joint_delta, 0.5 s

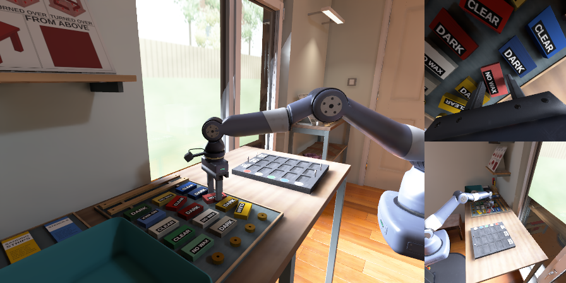R joints -23 70 27 0 82 -34, 669 263 32, 0 -1 -100, 84 -54 1, 48. Torso joints 427. Base. Camera 313 886 395, 49 -84 -24, -87 -50 -1

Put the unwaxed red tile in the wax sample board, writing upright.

R500502504500495500500
